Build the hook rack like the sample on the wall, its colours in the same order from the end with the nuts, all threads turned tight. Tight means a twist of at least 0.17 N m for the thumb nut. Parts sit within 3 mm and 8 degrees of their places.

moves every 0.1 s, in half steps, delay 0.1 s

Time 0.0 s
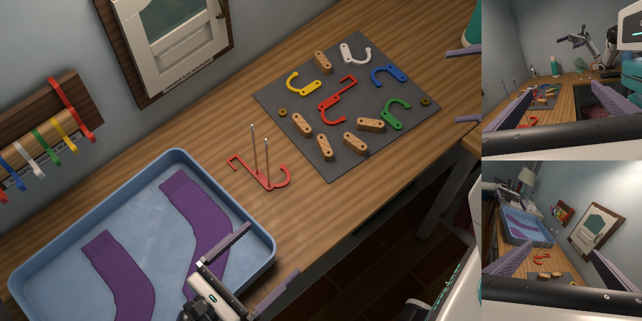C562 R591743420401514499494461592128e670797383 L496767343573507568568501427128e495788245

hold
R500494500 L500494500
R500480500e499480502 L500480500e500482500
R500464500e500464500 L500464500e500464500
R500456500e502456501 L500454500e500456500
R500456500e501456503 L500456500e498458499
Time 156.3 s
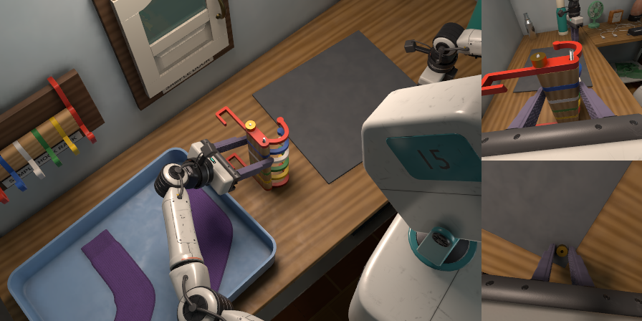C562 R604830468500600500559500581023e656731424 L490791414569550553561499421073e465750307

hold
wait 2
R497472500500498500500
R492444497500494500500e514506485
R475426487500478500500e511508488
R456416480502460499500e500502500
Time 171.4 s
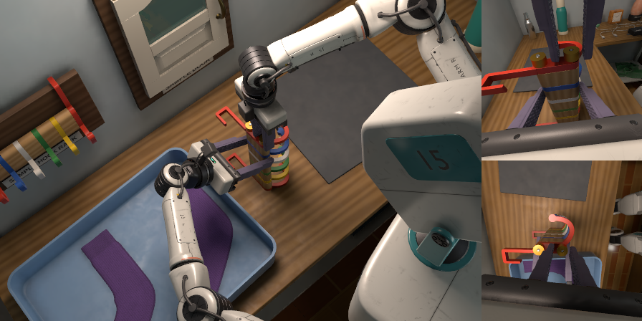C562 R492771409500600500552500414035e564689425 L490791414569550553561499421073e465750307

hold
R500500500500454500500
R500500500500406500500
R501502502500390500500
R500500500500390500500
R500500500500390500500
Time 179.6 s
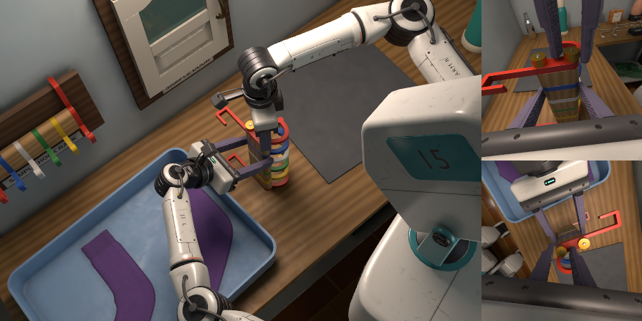C562 R492771409500600501473499596035e563703433 L490791414569550553561499421073e465750307

R498500501500390500500
R500500500500390500500
R500502500499390498500
R500500500499388498500
R500500500500388500500e498506501
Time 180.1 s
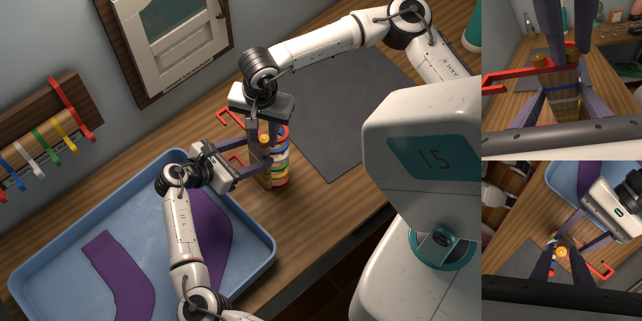C562 R492771409500600501403500524035e563707434 L490791414569550553561499421073e465750307

R500500500500390500500
R500500500500390500500
R500500500499390498500
R501502502499390498500
R500500500500398500465
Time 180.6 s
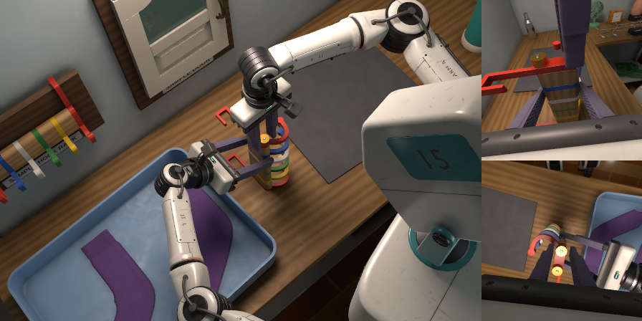C562 R492771408500600500440500420035e562711434 L490791414569550553561499421073e465750307

R500500500500436500500
R500500500500478500500
hold
hold
R500500500500500500500
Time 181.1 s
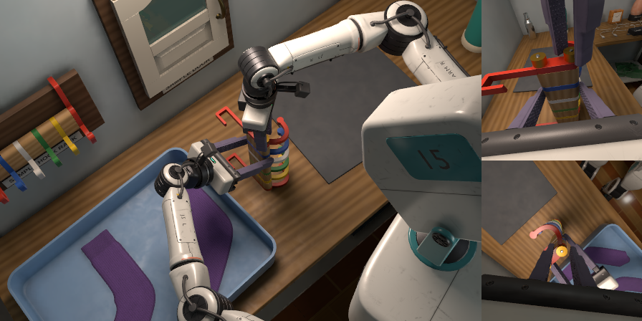C562 R492771409500600500475500403035e562712435 L490791414569550553561499421073e465750307

hold
hold
R500500500500508500500e502492499
R500500500500546500500e500488497
R500500500500588500500
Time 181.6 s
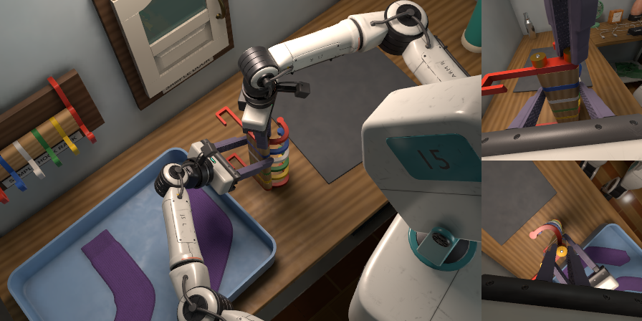C562 R492771408500600500472500404022e562711435 L490791414569550553561499421073e465750307

R500500500500608500500
R500500500500610500500
R500500500500610500500
R500500500502610499500e502484496
R498500501502610499500
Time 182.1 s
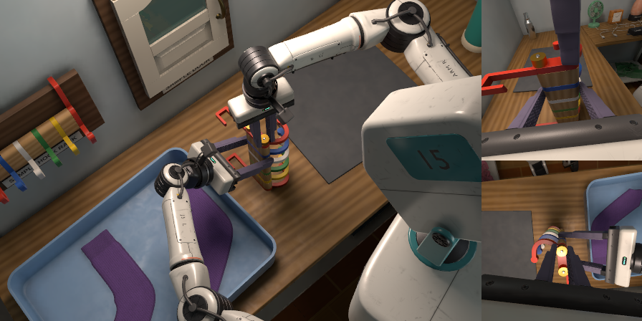C562 R492771409500600500406500467022e563709434 L490791414569550553561499421073e465750307

R498500501500610500500
R498500501501612502500
R498500501500612500500
R497500500502610499500e500484494
R497500500503610500500
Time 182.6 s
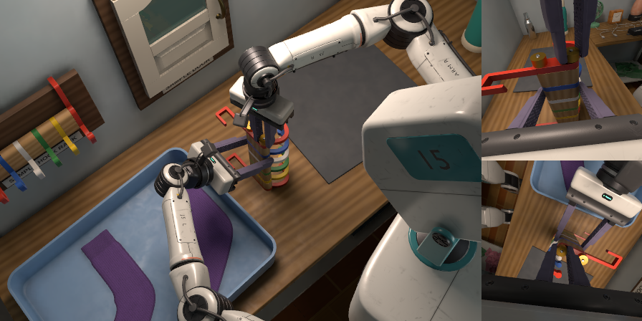C562 R493771409500600500432500574022e563705433 L490791414569550553561499421073e465750307

R498500501501610502500
R498500501501610502500
R498500501501612502500e502480493
R497500500503612500500
R498500501503610500500
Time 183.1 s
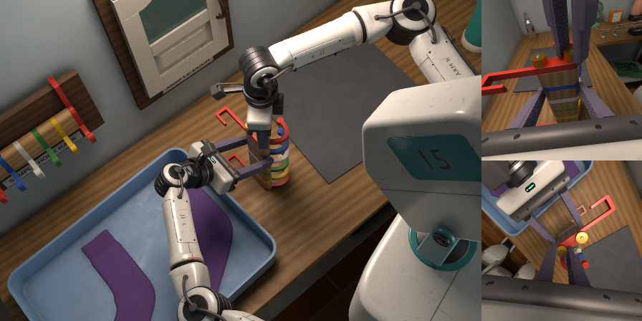C562 R493771408500600500521500598022e564701432 L490791414569550553561499421073e465750307

R498500501503610500500
R498500501503610500500
R498500501502610499500e501476489
R498500501500610500500
R498500501502610499500
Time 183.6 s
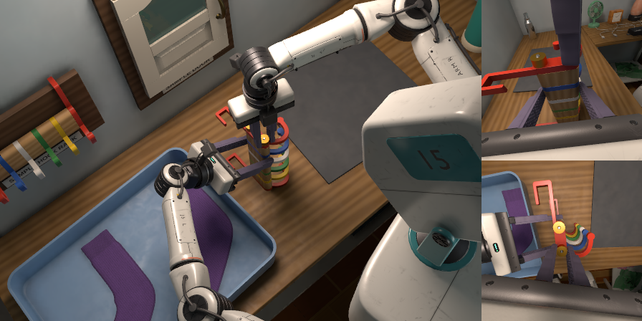C562 R493771408500600500595500530022e564697430 L490791414569550553561499421073e465750307

R498500501502610499500
R498500501502610499500
R498500501502612499500
R498500501501604502513
R498500501501564502500
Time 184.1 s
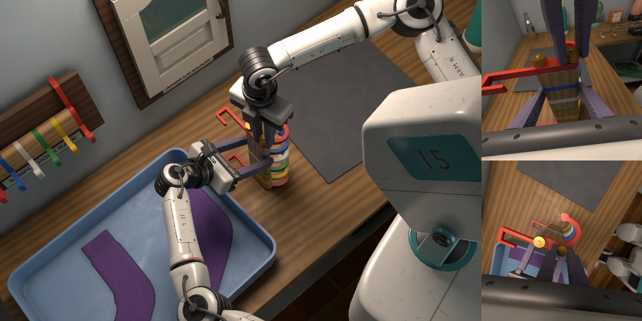C562 R492771408500600500573500432022e564692427 L490791414569550553561499421073e465750307

hold
hold
hold
hold
hold
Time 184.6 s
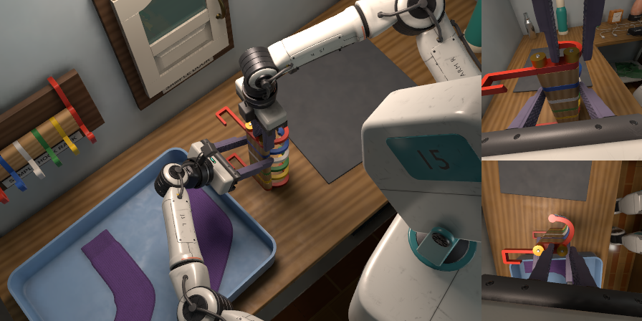C562 R492771409500600500551500414035e564690427 L490791414569550553561499421073e465750307

hold
R500500500499456498500e498502501
R500500500499414498500
R500502500500400500500
R501502502500398500500
R501500502500396500500
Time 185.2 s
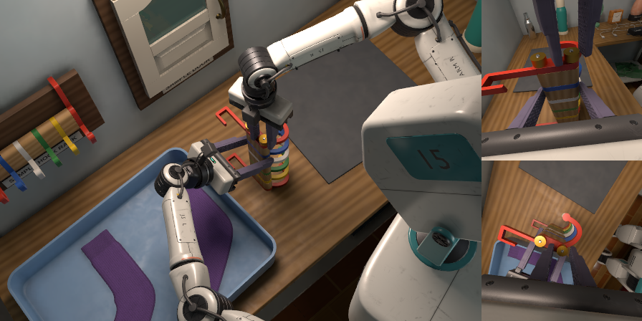C562 R492771408500600500587500451035e564692428 L490791414569550553561499421073e465750307

R500500500500398500500
R499500498500398500500
R500500500500398500500
R498500501500398500500
R500500500500396500500e501512504
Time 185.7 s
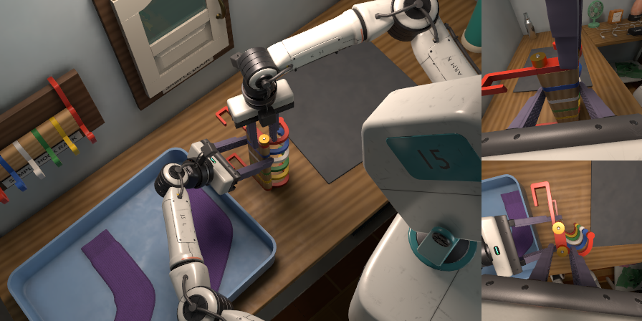C562 R492771408500600500589500545035e564698431 L490791414569550553561499421073e465750307

R500500500500396500500
R500500500499398498500
R501502502499398498500
R500500500500398500500
R500500500500398500500e500506503
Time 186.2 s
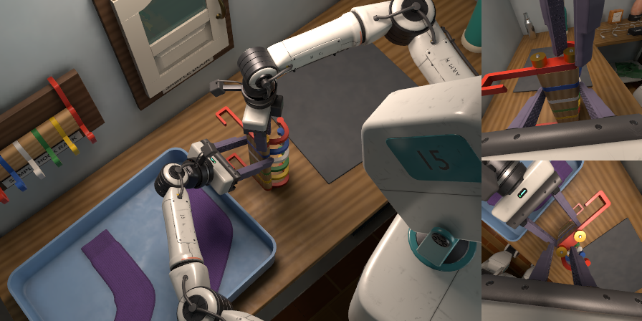C562 R492771409500600500512500599035e563702432 L490791414569550553561499421073e465750307

R500500500500398500500
R500500500500398500500
R500502500499398498500
R500500500499398498500
R500500500500396500500
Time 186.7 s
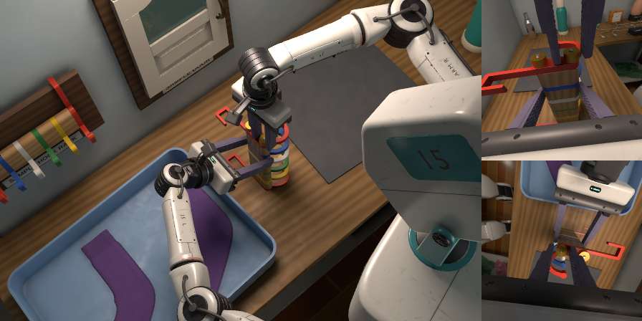C562 R492771409500600501424500565035e563705433 L490791414569550553561499421073e465750307

R500500500500396500500
R500502500499398498500e498508501
R498500501499398498500
R500500500500404500465
R500500500500442500500
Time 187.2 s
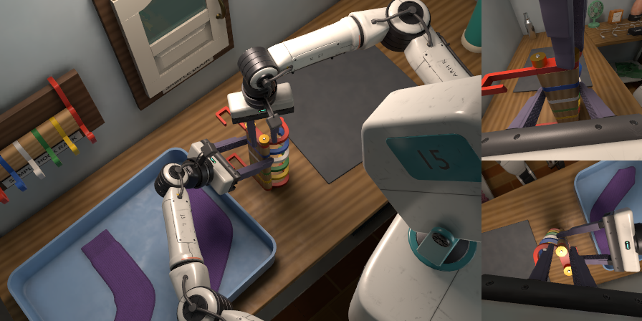C562 R492771409500600500404500473035e563709434 L490791414569550553561499421073e465750307

R501500502500480500500
R500500500
hold
hold
R500500500500508500500
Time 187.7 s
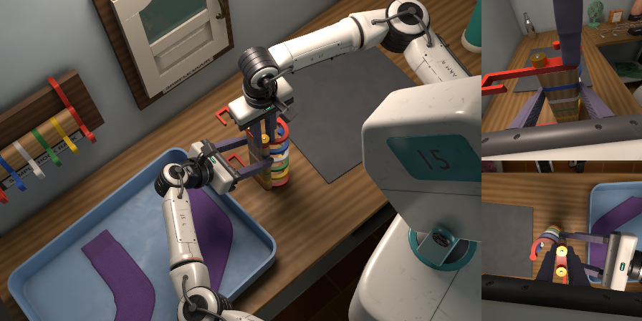C562 R492771409500600500414500449022e563710434 L490791414569550553561499421073e465750307

R500500500500548500500
R500500500500590500500
R499500498500606500500e502484496
R499500498500610500500
R499500498500610500500
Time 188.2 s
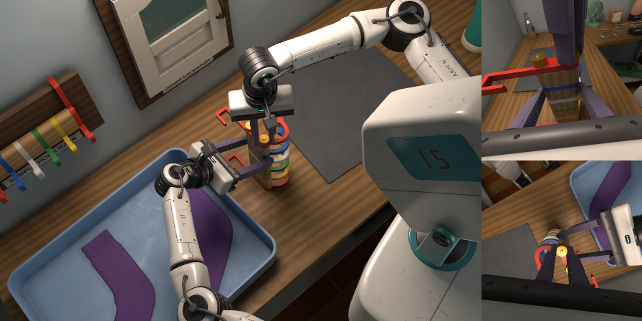C562 R493771409500600500400500502022e563708434 L490791414569550553561499421073e465750307

R498500501501610502500
R498500501501612502500
R498500501501612502500e502482496
R498500501501610502500
R498500501500610500500
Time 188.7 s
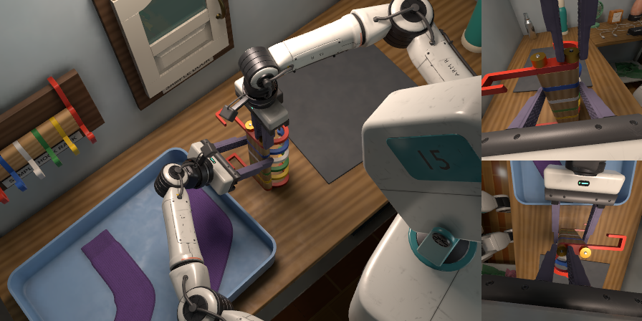C562 R493771408500600500453500588022e563704433 L490791414569550553561499421073e465750307

R498500501502610499500
R498500501503610500500e498482491
R498500501503612500500
R497500503501612502500
R497500503503610500500e499478490
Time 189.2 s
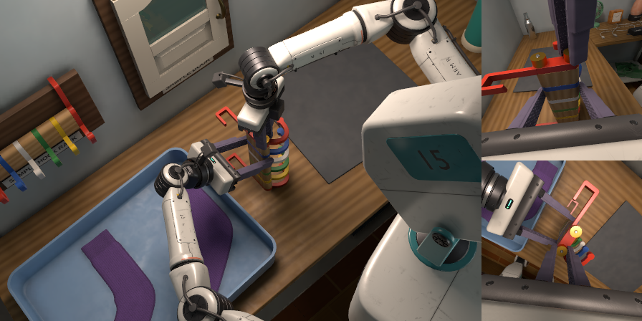C562 R493771408500600500554500584022e564700432 L490791414569550553561499421073e465750307

R497500503503610500500
R497500503503612500500
R500500503503612500500
R498500501500612500500
R498500501500612500500e498476486
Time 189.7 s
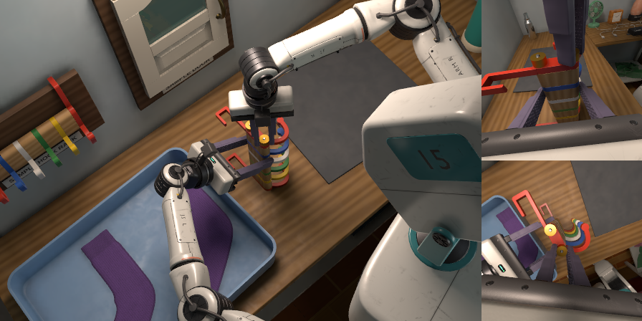C562 R493771408500600500600500495022e564696430 L490791414569550553561499421073e465750307

R498500501502612499500
R498500501502604499500
R500500503501564502500
R500500503501524502500
hold
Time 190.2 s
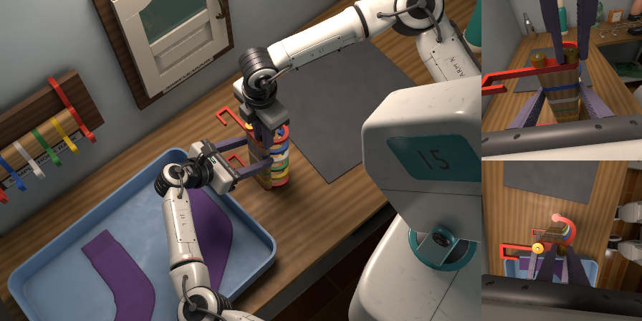C562 R492771408500600500558500419022e564690427 L490792414569550553561500421073e465750307

hold
R498500501500502500514 L500502500500498500523
hold
hold
hold
L498498501
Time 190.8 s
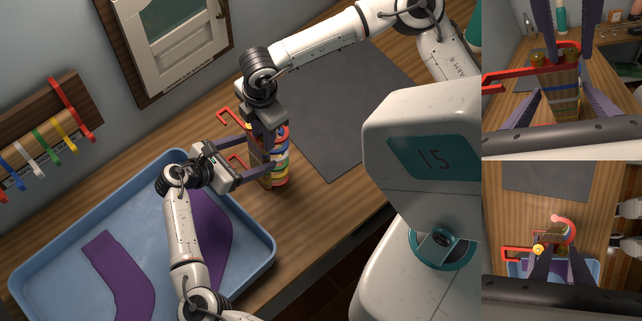C562 R492771409500600500556500417036e564690427 L490792414569550553561499421096e465750307

R502500499
R502498499 L494496500
R502482499 L482488489
R504464499501500502500 L469478477
R513454494502500506500 L465474472
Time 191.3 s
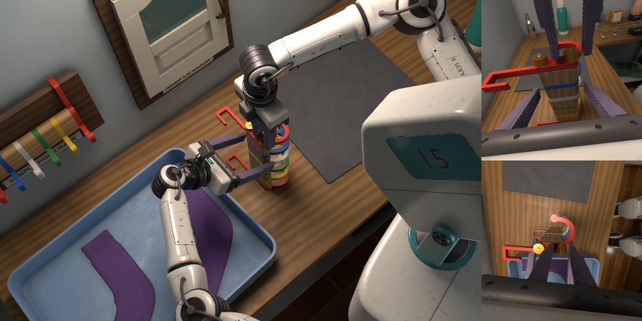C562 R492769409500600500556500417036e564690426 L487790412568550553562500421096e464749305

R523454490504500510500 L469476474
R527464492505500512500 L483484486
R525476492504500510500 L495494497
R513488494
R504498499501500502500
